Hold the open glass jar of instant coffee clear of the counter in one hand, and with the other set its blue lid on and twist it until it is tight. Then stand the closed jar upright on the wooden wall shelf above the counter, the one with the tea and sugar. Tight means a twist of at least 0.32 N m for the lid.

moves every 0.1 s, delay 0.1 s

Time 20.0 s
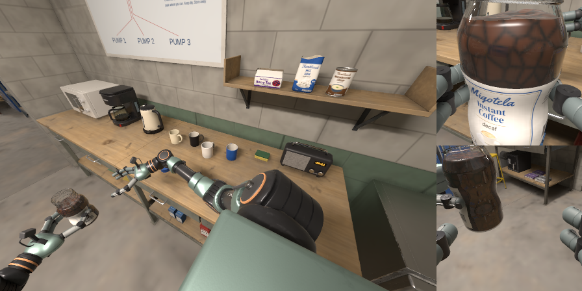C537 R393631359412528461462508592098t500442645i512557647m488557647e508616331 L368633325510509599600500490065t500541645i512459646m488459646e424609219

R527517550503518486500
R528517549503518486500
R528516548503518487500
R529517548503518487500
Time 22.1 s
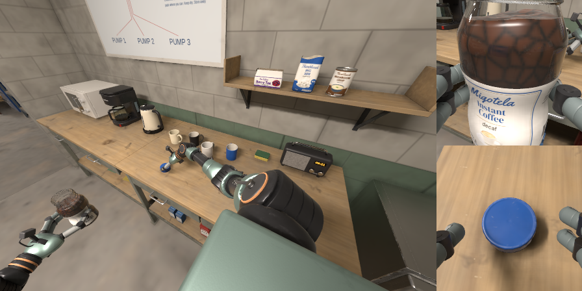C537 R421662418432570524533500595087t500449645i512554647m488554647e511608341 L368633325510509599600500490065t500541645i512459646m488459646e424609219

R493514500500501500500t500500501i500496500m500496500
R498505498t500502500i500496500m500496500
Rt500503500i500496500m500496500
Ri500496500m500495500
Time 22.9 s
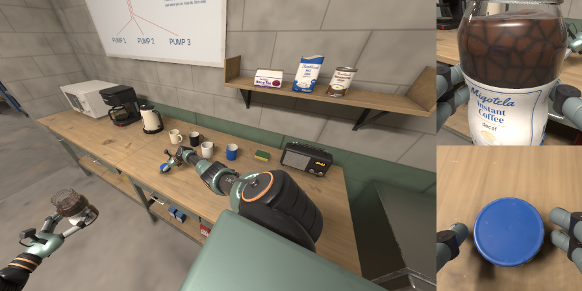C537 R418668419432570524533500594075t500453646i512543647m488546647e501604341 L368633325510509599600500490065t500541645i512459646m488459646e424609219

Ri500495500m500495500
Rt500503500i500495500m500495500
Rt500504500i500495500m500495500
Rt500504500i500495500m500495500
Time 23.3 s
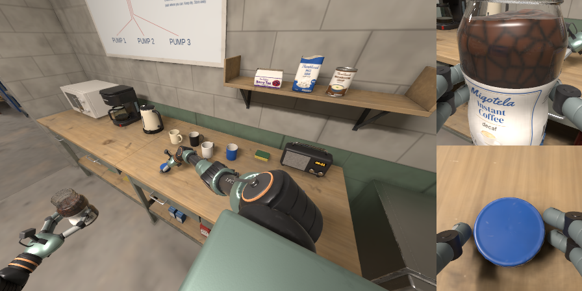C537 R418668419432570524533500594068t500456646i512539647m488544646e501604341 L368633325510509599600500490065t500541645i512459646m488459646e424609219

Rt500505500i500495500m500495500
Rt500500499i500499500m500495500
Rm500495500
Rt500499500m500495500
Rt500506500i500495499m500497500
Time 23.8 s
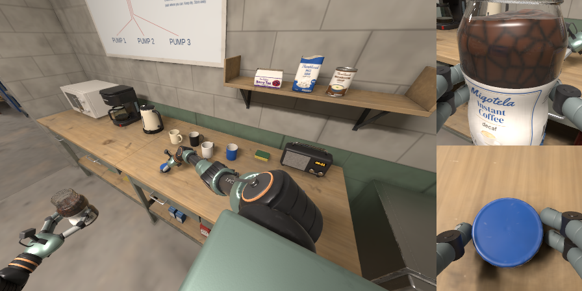C537 R418668419432570524533500594064t500457645i512536647m488541646e501604342 L368633325510509599600500490065t500541645i512459646m488459646e424609219

Rt500520497i500485497m500487498
Rt500532492i500476494m500477496
Rt500533490i500472492m500475495
Rt500534489i500469491m500474494
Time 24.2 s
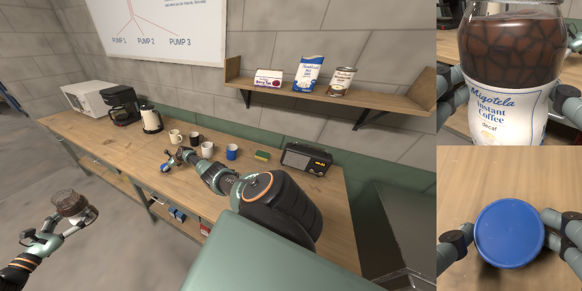C537 R418668419432570524533500594058t500462645i512536647m488537646e501604341 L368633325510509599600500490065t500541645i512459646m488459646e424609219

Ri500468491m500474494
hold
Rt500533490
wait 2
R495487494500497501500 L501497498
R488475488500494501500 L500497498500500501500
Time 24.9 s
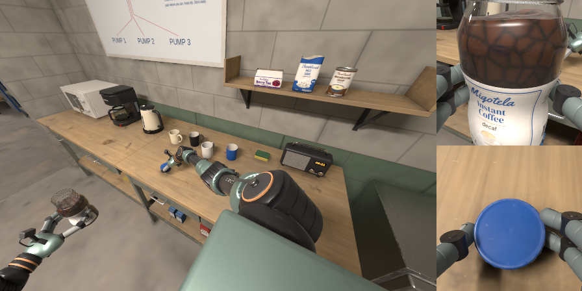C537 R417667418432570523532500595057t500462645i512535647m488537646e502604341 L368633325510509599600500490065t500541645i512459646m488459646e424609219

R480462480500492502500
R476457472500491502500 L500497497500499502500
R473456464500490503500 L500497497500499502500
R475461459500490502500 L500497498500500502500
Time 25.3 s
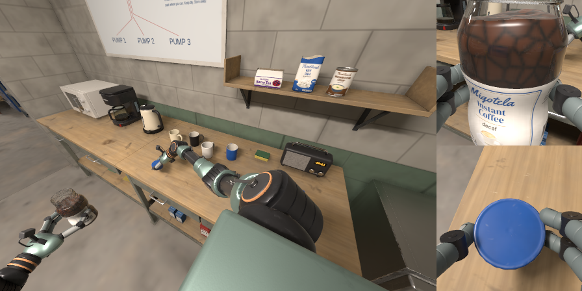C537 R409653410428568516522501598057t500462645i512535647m488537646e503606340 L367633325509510599600502491065t500541645i512459646m488459646e424609219

R476463456501491502500 L499497499500500502500
R476464454501492502500 L499497498500500502500
R478464453500492503500 L500497498500500502500
R480463454500493503500 L500497498501500503500
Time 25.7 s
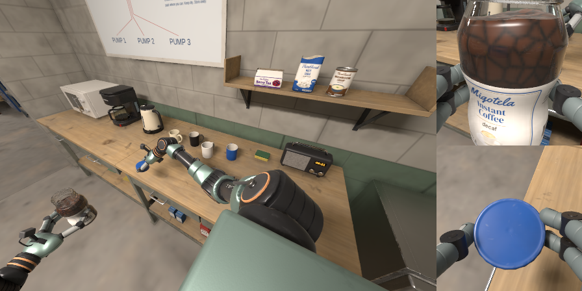C537 R398638392425566507510500600057t500462645i512535647m488537646e502610336 L367633325509510599599505491065t500541645i512459646m488459646e424608219

R482462454500493502500 L500497498
R483462454500494502500 L500497498500500502500
R484460454500494502500 L499497498500500502500
R486462454500494502500 L500497498500500502500
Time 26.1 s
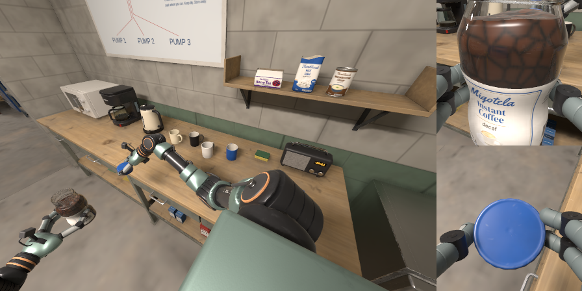C537 R389621371423563499500500600057t500462645i512535647m488537646e496613330 L366633325508510599599508491065t500541645i512459646m488459646e423607220

R487460454501494502500 L500497497500500502500
R489460455501495502500 L500497498500500502500
R491462458500496502500 L500497498500500502500
R494468464500497501500
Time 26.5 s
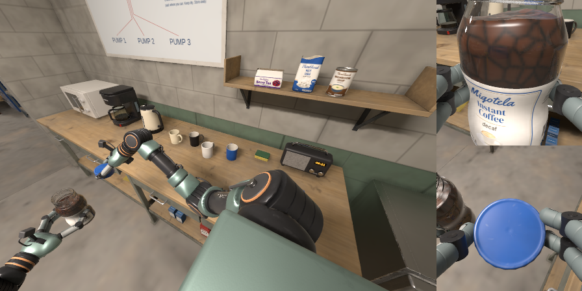C537 R384605353421561495492499600057t500462645i512535647m488537646e488613323 L365633325508510599599511491065t500541645i512459646m488459646e422606220

R496475472500497501500 L501497498500499501500
R498482480 L501497498500499501500
R500491489 L502497499500500501500
hold
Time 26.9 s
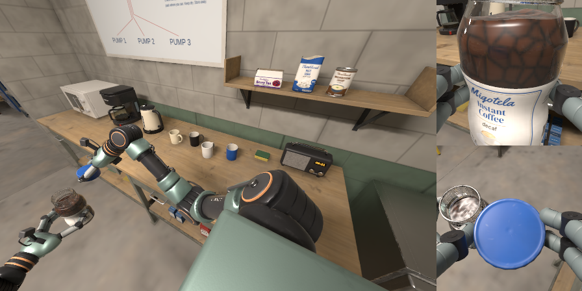C537 R382598344421560493490499599057t500462645i512535647m488537646e483612319 L365633325507511599599512491065t500541645i512459646m488459646e423607220

R501499499
L502497498
R500498498500499501500
R496498492499499501500
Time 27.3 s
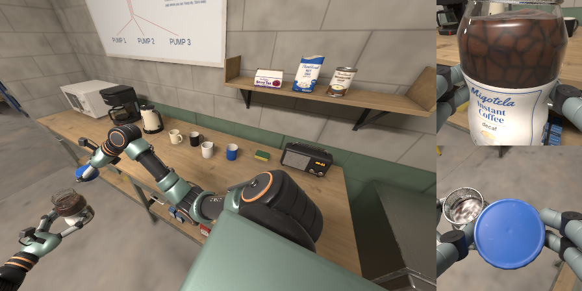C537 R382598344420560492489499599057t500462645i512535647m488537646e483612318 L365633325507511599599512491065t500541645i512459646m488459646e423607220

R491499485498500501500
R485500476497500502500
R482501471496499503500
R482502472495499504500
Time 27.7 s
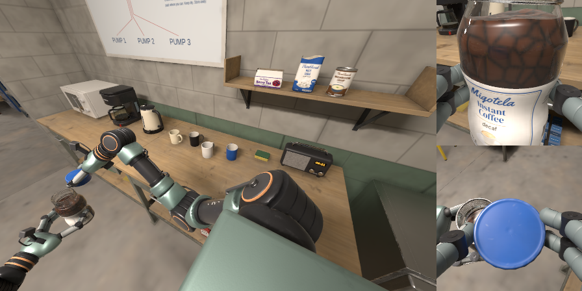C537 R377598338419558490489502599057t500462645i512535647m488537646e480613314 L365633325507511599599512491065t500541645i512459646m488459646e423607220

R485504475494499504500
R490506482494500504500
R495506489495500503500
R499503495
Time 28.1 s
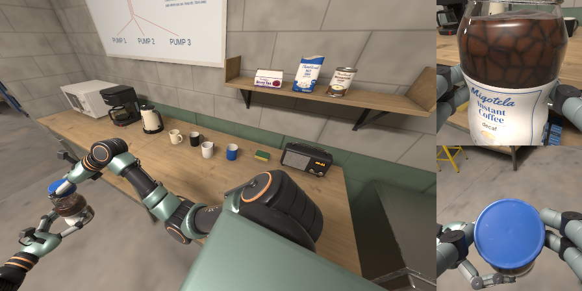C537 R371600329417553484488510599056t500462645i512535647m488537646e477614306 L365633325507511599599512491065t500541645i512459646m488459646e423607220

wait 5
R502499499
hold
hold
hold
R501499498
R501502498
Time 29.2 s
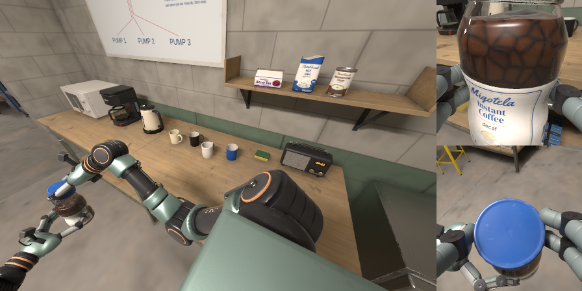C537 R370601328416552484488511599056t500462645i512535647m488537646e478615305 L365633325507511599599512491065t500541645i512459646m488459646e423607220

R500504497
R500503497
R500501496
R499500496
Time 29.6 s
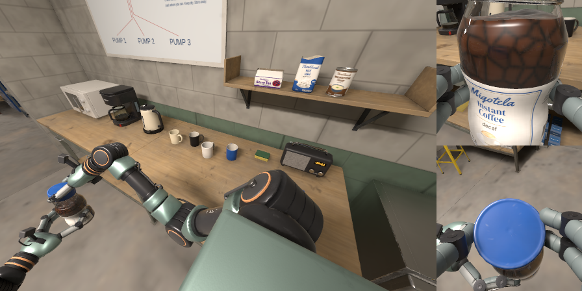C537 R370603328416552484488511599056t500462645i512535647m488537646e478615305 L365633325507511599599512491065t500541645i512459646m488459646e423607220

R499500496502500500500
R499501497504500498500
R500502497507501496500
R500503497507501496500
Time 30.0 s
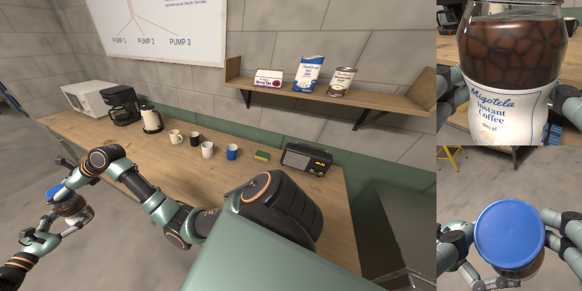C537 R369604327417554486488508599057t500462645i512535647m488537646e477615303 L365633325507511599599512491065t500541645i512459646m488459646e423607220

R500503497506501496500
R500504498506501496500
R501504499
R501504499
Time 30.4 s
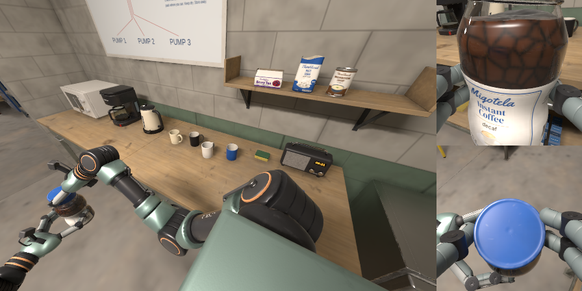C537 R369606326421560492489499599056t500462645i512535647m488537646e475614299 L365633325507511599599512491065t500541645i512459646m488459646e423607220

R501504499
R501504499
R501503499
R501501499
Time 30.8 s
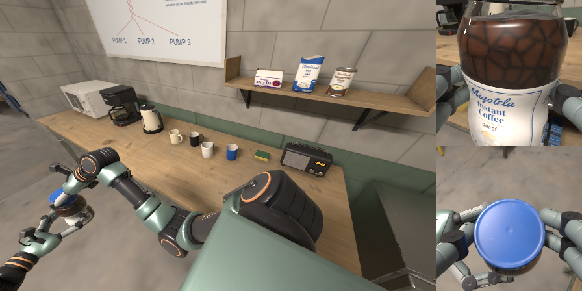C537 R369608327421560492490499599057t500462645i512535647m488537646e475615298 L365633325507511599599512491065t500541645i512459646m488459646e423607220

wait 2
Rt500524494i500477495m500481497
Rt500507499i500493499m500494499
Rt500499500i500501500m500501500
Rt500498500i500502500m500502500
Rt500497500i500503500m500503500
Rt500497500i500505500m500504500
Rt500489501i500512500m500511501
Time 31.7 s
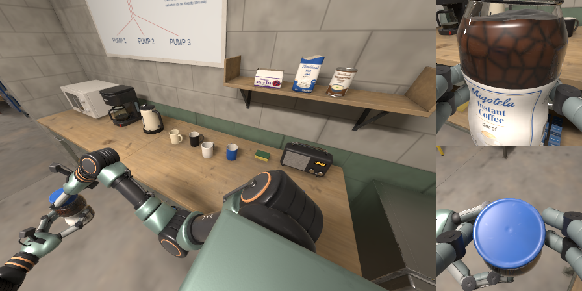C537 R369609327421560492490499599063t500459645i512539647m488540646e475615298 L365633325507511599599512491065t500541645i512459646m488459646e423607220

Rt500491501i500510500m500509501
hold
Rt500499500
hold
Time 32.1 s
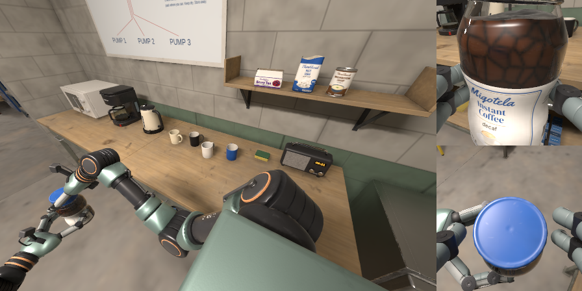C537 R368609327421560492490499599082t500450646i512549647m488549647e475615298 L365633325507511599599512491065t500541645i512459646m488459646e423607220

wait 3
R502498499502499500500
R502498499508494499500
R501498499514488498500
R500499498521481497500
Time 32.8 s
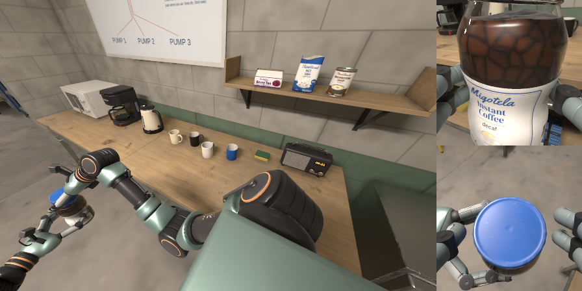C537 R369609327421561492486494599081t500450646i512549647m488549647e475614298 L365633325507511599599512491065t500541645i512459646m488459646e423607220

R500498499527477496500
R501498499528475496500
R501497499528473496500
R501498498527472495500
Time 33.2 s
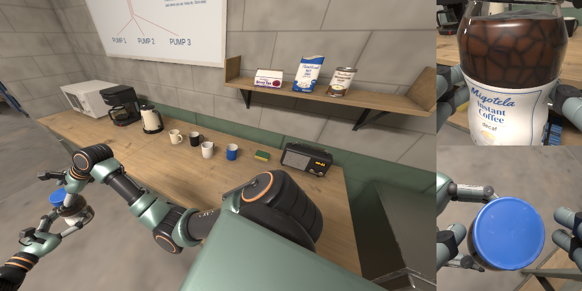C537 R368609327427568492457464582081t500450646i512549647m488549647e471611300 L365633325507511599599512491065t500541645i512459646m488459646e423607220

R501497498526472495500
R501498499526471496500
R501498499525470496500
R501498499525469496500
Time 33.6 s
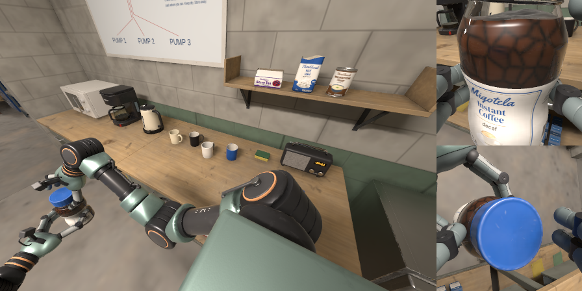C537 R368609326436576491428444540081t500450646i512549647m488549647e467606301 L365633325507511599599512491065t500541645i512459646m488459646e423607220

R501498499524468496500
R501498499522468495500
R500498499521468495500
R501498499521467496500
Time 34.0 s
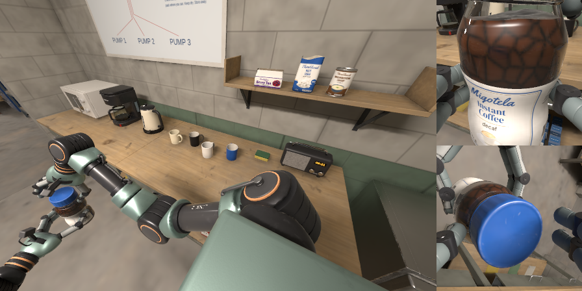C537 R368609326447584491419446478082t500450646i512549647m488549647e462598302 L365633325507511599599512491065t500541645i512459646m488459646e423607220

R501498498520467496500
R501498498519466495500
R501498499519465495500
R501498499518465495500
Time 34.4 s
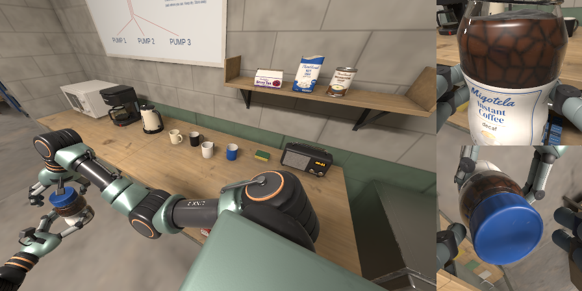C537 R368609326455589492435462434082t500450646i512549647m488549647e459594303 L365633325507511599599512491065t500541645i512459646m488459646e423607220

R501498499516465495500
R501498499515465495500
R501498499515465495500
R501498498514463494500
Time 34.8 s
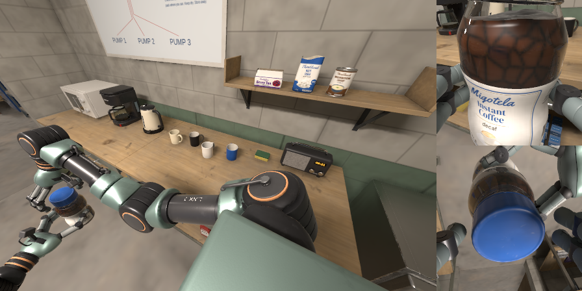C537 R368609326466594494475484404082t500450646i512549647m488549647e456587303 L365633325507511599599512491065t500541645i512459646m488459646e423607220

R501498498512463494500
R501498498512463494500
R501498499511464494500
R501498499509467494500
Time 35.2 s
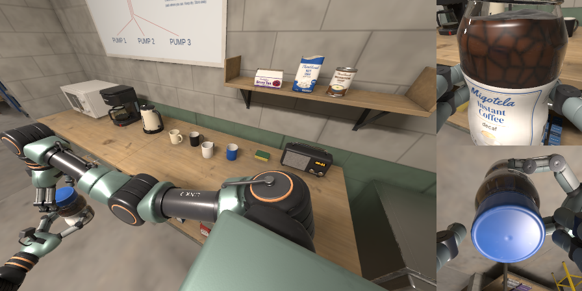C537 R368609326479598497533504406082t500450646i512549647m488549647e452576304 L365633325507511599599512491065t500541645i512459646m488459646e423607220

R502498499507472494500
R502499498505478496500
R502499499503485497500
R503499499
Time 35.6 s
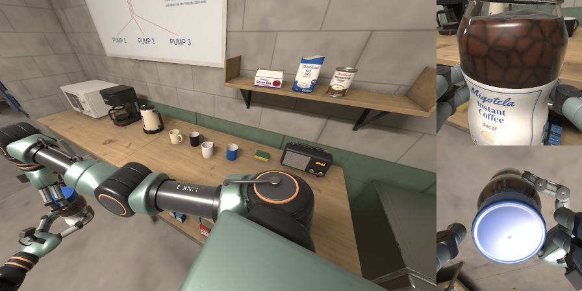C537 R368609326487599499564508423082t500450646i512549647m488549647e451569304 L365633325507511599599512491065t500541645i512459646m488459646e423607220

R503497499501498500500
hold
hold
hold
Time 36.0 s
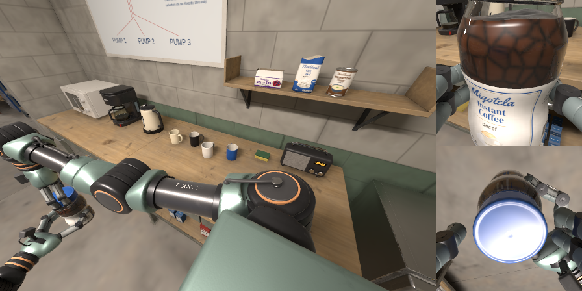C537 R368608326488599500569508428082t500450646i512549647m488549647e450566304 L365633325507511599599512491065t500541645i512459646m488459646e423607220

hold
R505499498
hold
hold
hold
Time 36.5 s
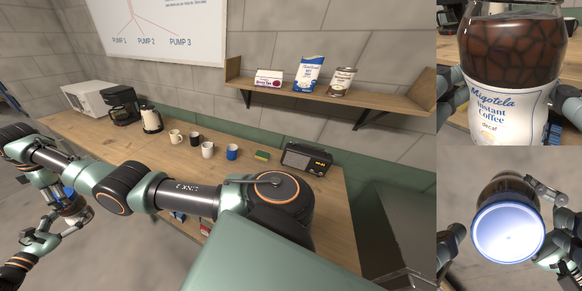C537 R368609326488599500569508428082t500450646i512549647m488549647e450568304 L365633325507511599599512491065t500541645i512459646m488459646e423607220

Rt500506500i500495500m500495500
hold
Ri500495500
Ri500495500m500495500
Ri500495500m500495500
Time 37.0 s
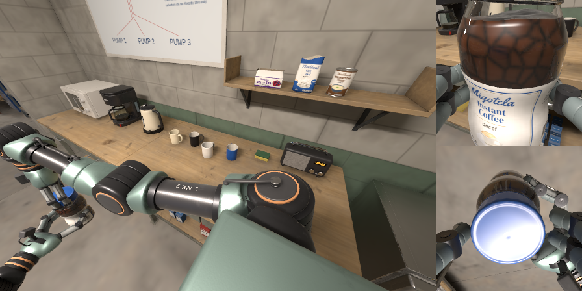C537 R368609326488599500569508428071t500456646i512544647m488544647e450568304 L365633325507511599599512491065t500541645i512459646m488459646e423607220

Rt500503500i500495500m500495500
Rt500504500i500495500m500495500
Rt500505500i500495500m500495500
Rt500505500i500495500m500495500
